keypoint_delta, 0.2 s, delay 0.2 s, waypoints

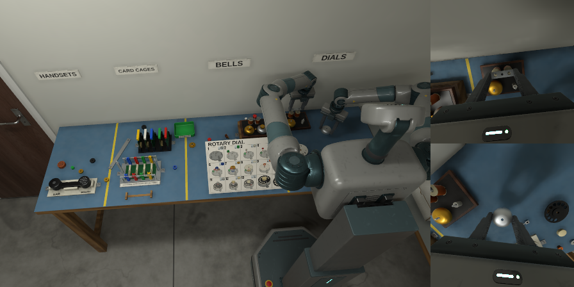R 606 1345 1047, 0 100 -1, 81 0 -59, 57. L 454 1330 1197, -2 99 12, 99 0 11, 65. Base. Camera 1421, -2 81 58, 100 2 0

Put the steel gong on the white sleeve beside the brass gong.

R501500499508499495492499507 L499504500489499500509499501 B500500500
